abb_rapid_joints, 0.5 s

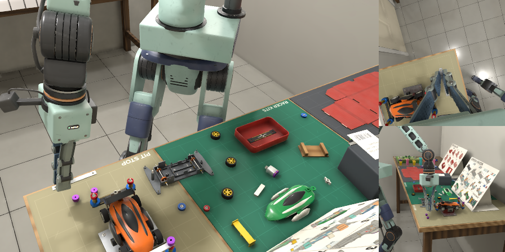R joints 26 43 27 98 -41 40 -110, 585 -95 81, 15 -14 -98, -71 -70 -1, 9. Torso joints 365. Base. Camera 951 201 576, -76 -12 -64, -21 97 6
MoveAbsJ [26.0,43.0,27.1,98.1,-41.4,39.8,-109.9], vmax, fine, tool0;
g_MoveTo 8.8;
Set_torso [364.7];
Set_base [0.0,0.0,0.0];

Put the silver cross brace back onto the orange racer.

MoveAbsJ [18.9,41.0,28.0,98.0,-40.1,43.3,-103.6], vmax, fine, tool0;
g_MoveTo 0.0;
Set_base [-0.1,0.0,0.0];
